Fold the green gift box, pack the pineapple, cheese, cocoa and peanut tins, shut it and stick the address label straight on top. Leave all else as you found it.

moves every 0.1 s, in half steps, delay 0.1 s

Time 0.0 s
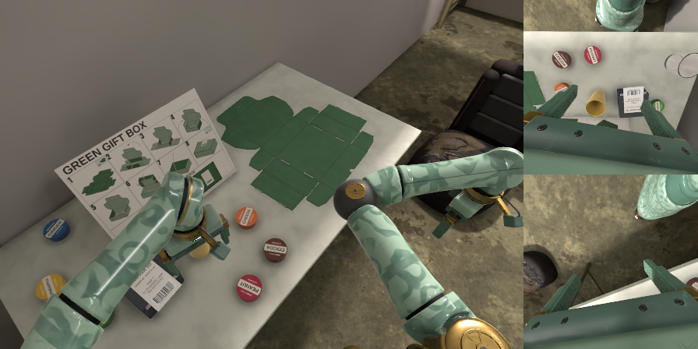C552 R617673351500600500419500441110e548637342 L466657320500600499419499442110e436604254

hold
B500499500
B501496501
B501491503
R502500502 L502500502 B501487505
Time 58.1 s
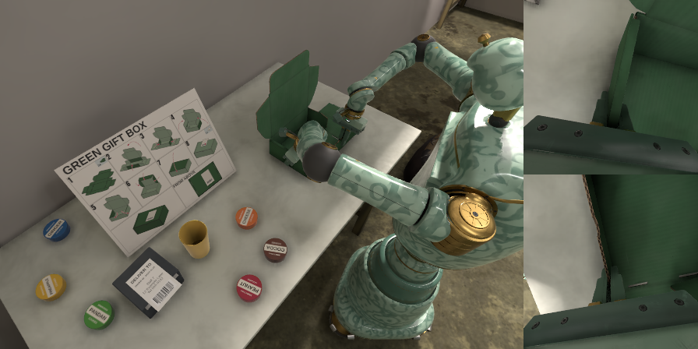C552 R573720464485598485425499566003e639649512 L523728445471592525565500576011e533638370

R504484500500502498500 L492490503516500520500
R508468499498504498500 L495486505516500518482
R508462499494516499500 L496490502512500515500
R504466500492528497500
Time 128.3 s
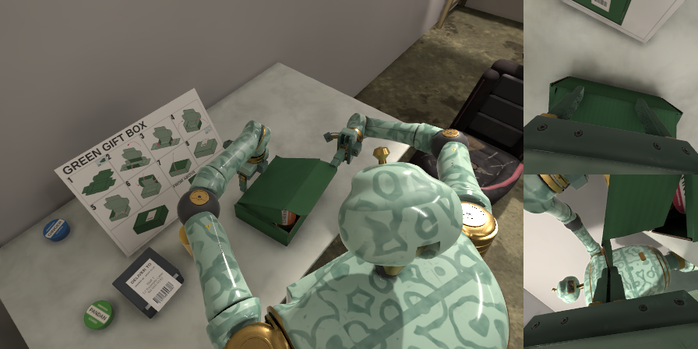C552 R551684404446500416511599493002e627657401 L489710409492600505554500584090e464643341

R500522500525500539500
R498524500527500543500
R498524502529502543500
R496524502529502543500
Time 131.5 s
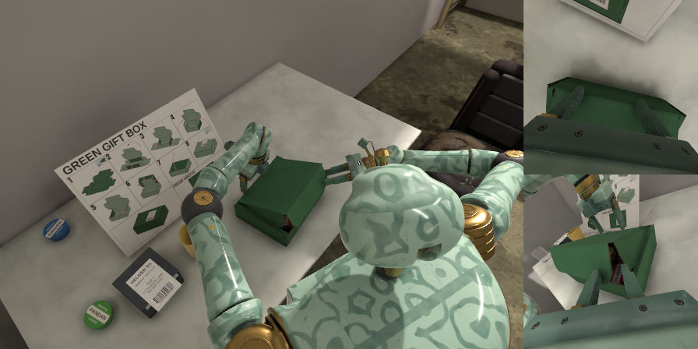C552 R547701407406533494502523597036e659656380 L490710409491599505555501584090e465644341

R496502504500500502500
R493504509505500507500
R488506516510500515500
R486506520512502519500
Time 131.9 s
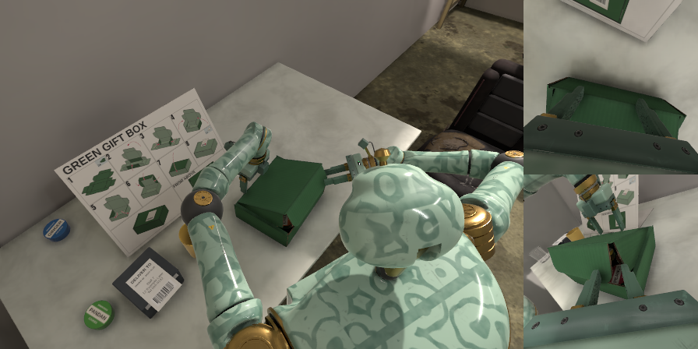C552 R547701407406532495502522598036e659657380 L490710409491599505555501584090e465644341

R488506519512502519500
R490506515512500517500
R491504513512500517500 L502518502
R491504513512502517500
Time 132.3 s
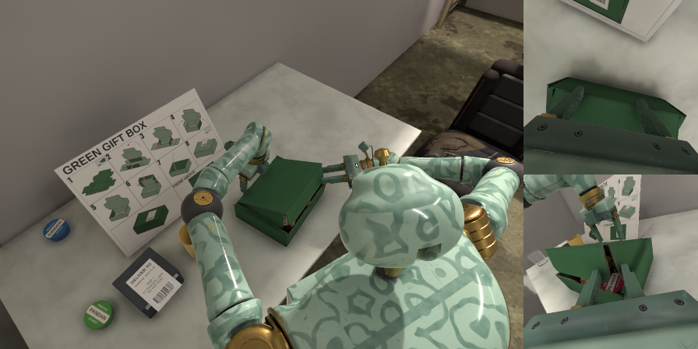C552 R545702410402518497500512599036e657664380 L490710409491599505555501584090e465644341

R491508511510502517500 L502520502
R493514507510500515500e488526499
R496518504507500511500e490522499
R502520502505502507500
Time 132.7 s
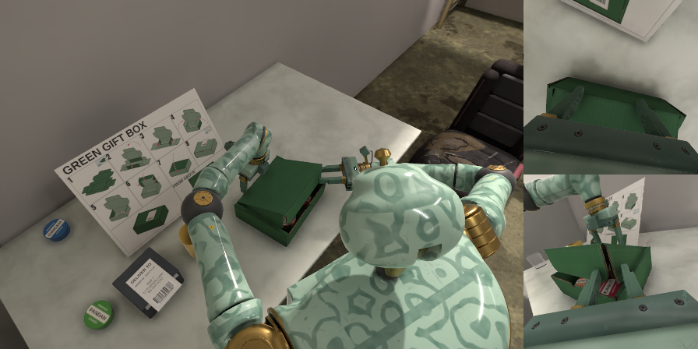C552 R543703411400507498499505600036e655670379 L490710409491599505555501584090e465644341

R506522499505502505500
R502514500
hold
R498502502500500500500
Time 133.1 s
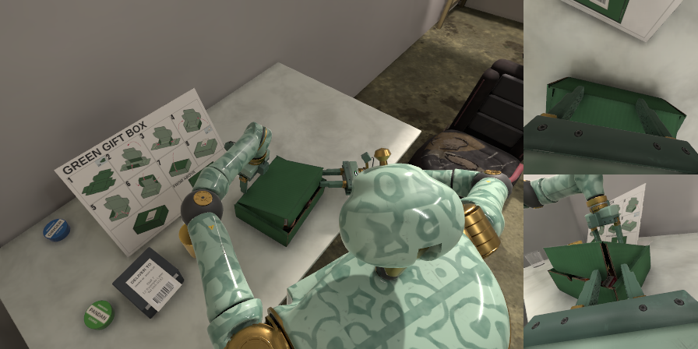C552 R544707411400501499499501600036e655674378 L490710409491599505555501584090e465644341

hold
hold
R496502502 L506506501502502500500
L513492494
L541476475
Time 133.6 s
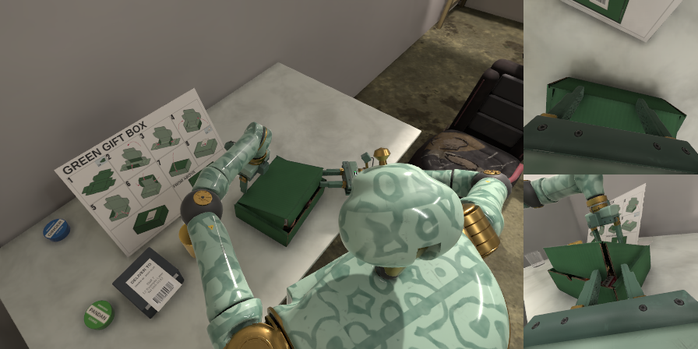C552 R544707411400501499499501600036e655674378 L490710409491599505555501583089e465644341

L565466452
L575462439e487478491
L573466439e496484496
L570476444
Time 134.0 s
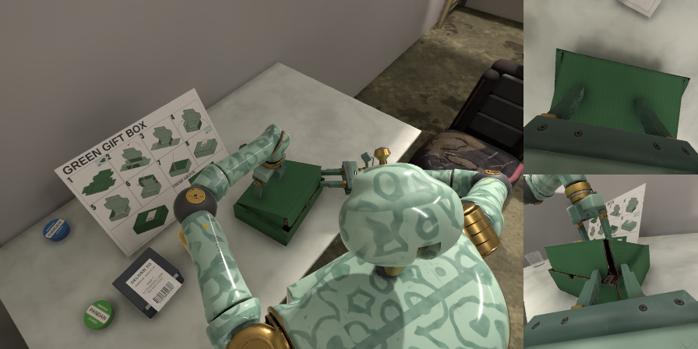C552 R544707411400501499499501600036e655674378 L502704401491599506556500583090e463640340

R500500500 L564484448
R504498496 L548498460
R509498493 L529510476
R521498493 L515520488
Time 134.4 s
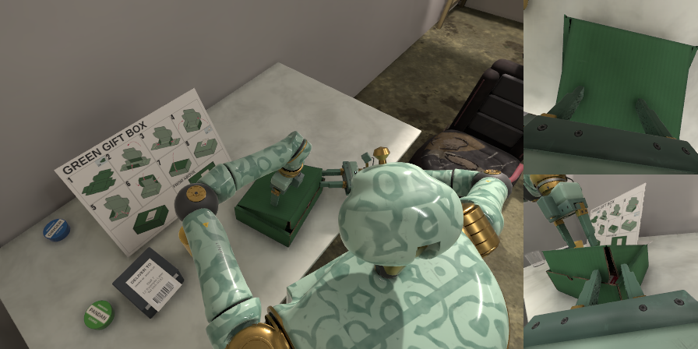C552 R545707411400502499499501600036e655674378 L515701390491599507555500583090e464637340

R534496494 L507524493
R539492493 L505526495
R538488496 L504528496
R538488498 L502528498
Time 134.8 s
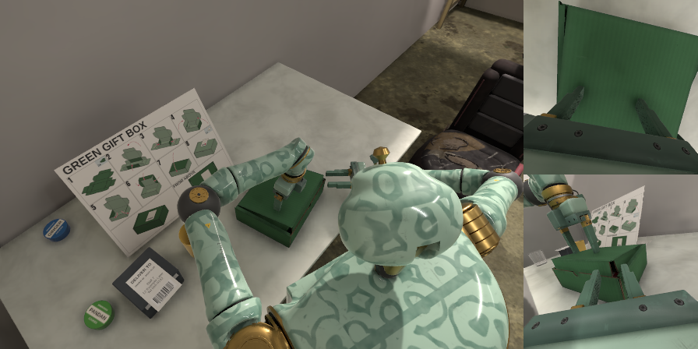C552 R552706410400502499499501600036e659670376 L517706389491599506555500583089e465640341

R534490498 L502524500
R520494498 L500520500
L500518500
L500512500
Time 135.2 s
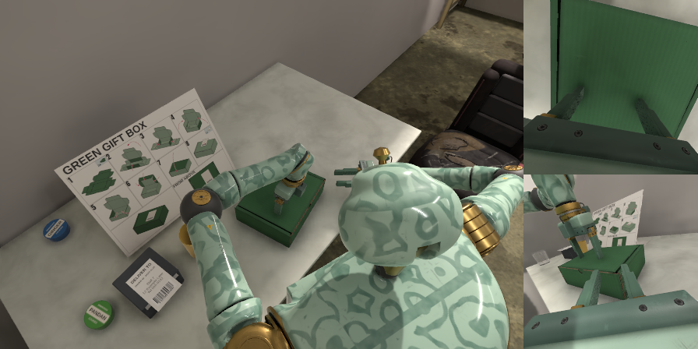C552 R558704410400502499499501600036e662664374 L517711388491599505556500583090e465643341

hold
hold
R460480487481498488500 L500472500
R421462475463496476500 L496444500502500500460
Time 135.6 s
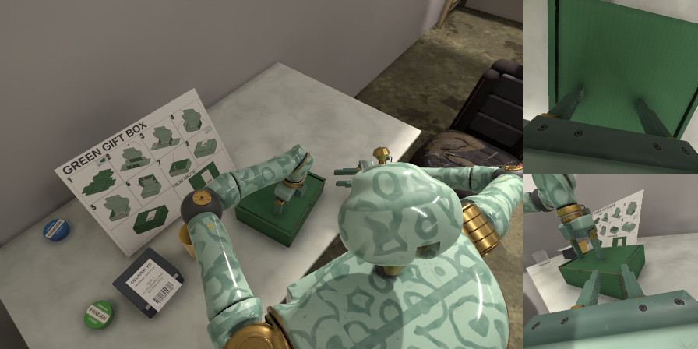C552 R557704409400503499499503600036e662664374 L517711388491599505556501583090e465644341

R406458467459498473500 L477432511502498502460
R407464463459500475500 L462436521502498504460
R415470460463502478500 L458442523502498504484
R425478460468502482500 L460450521502498504500
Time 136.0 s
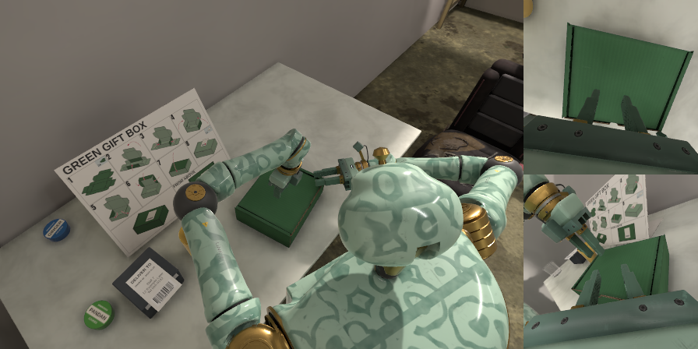C552 R537696402402520494500533595036e657663381 L511697392489599507555500584034e464636340

R424482454468502484500 L460448521505498505500
R419484445466504482500 L458444523505496505500
R414486439463504480500 L454442523503496506500
R414492438463506480500 L451438526503496506500
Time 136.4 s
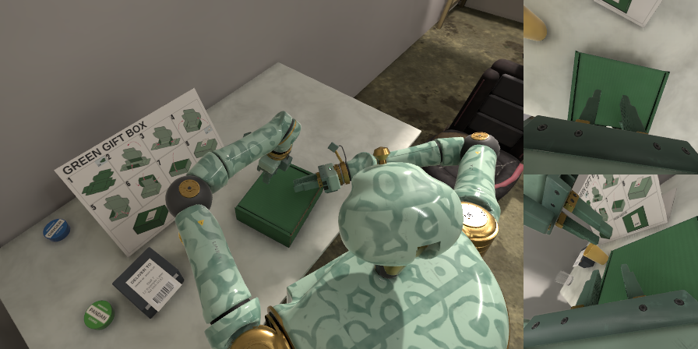C552 R519692391405530489508554584036e643654394 L503686397486599509553500585034e462628338

R416500433466506482500e381452546 L456444523505498505500
R417504427466506484500 L477468511
R419504425466508486500 L494490503
R421506425468508488500
